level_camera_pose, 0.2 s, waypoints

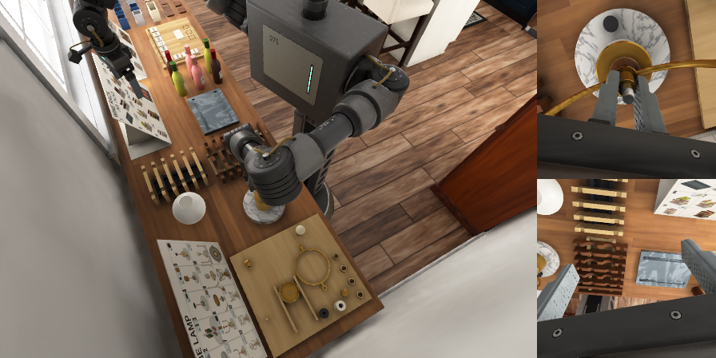R -426 614 675, 0 100 0, -72 0 69, 110. L -15 920 480, 20 98 -1, -5 0 -100, 17. Base. Camera 1079, 0 87 49, 100 0 0
R393653419500600500428500569110 L496730370520598499495500400017 B500500500

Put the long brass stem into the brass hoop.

R393654419 L496731370520598499495500400028
